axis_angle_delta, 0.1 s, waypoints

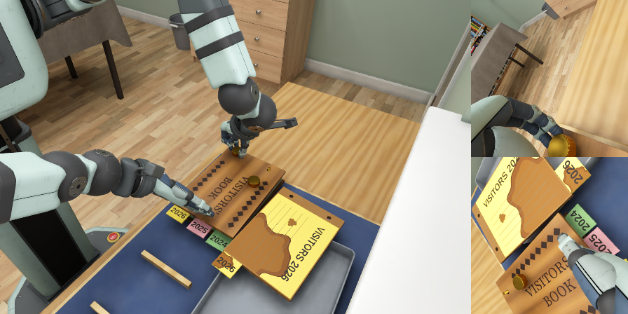R 432 180 145, 21 98 -4, 32 -10 -94, 25, tips 46 87 62, 22 121 81, 4 129 86, -15 119 85. L 402 340 72, -1 -1 -100, 87 -49 0, 23, tips 13 -23 105, 20 -59 106, 5 -58 105, -8 -34 55. Base. Camera 717 -154 595, -40 61 -68, 84 55 1

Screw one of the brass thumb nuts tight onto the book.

right position: 0.0 -0.1 -0.4; rotation: -0.94 0.27 0.22 0.9; gripper: 2.9; thumb: 0.0 0.0 0.1; index: 0.0 0.1 -0.1; middle: -0.4 0.5 -0.8; ring: -0.1 0.3 -0.4
left position: -0.2 0.0 -0.1; rotation: 0.01 -0.01 -1.00 27.2; gripper: 0.6; thumb: 0.1 -0.7 -0.3; index: 0.0 0.7 -0.1; middle: 0.0 0.6 -0.2; ring: 0.0 0.0 -0.2
base: 0.0 0.0 0.0
